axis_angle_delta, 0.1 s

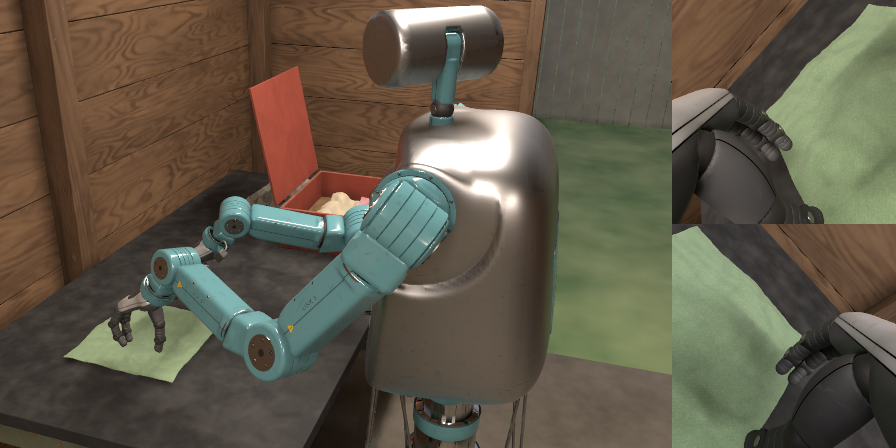R 596 -104 866, 1 0 -100, 100 7 1, 57, tips 15 11 124, 21 83 125, 4 83 125. L 595 95 866, 1 0 -100, -100 6 -1, 58, tips 15 -10 124, 21 -83 126, 4 -83 126. Base. Camera -122 1077 1618, 28 -87 -39, -95 -31 1

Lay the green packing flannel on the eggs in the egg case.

right position: 1.0 0.1 -0.4; thumb: 0.0 0.0 0.0; index: 0.0 0.0 0.0; middle: 0.0 -0.1 0.0
left position: 0.9 0.0 -0.4; rotation: 0.11 -0.97 0.23 0.1; gripper: 5.9; thumb: 0.0 0.0 0.0; index: 0.0 0.0 0.0; middle: 0.0 0.0 0.0
base: 0.0 0.0 0.0
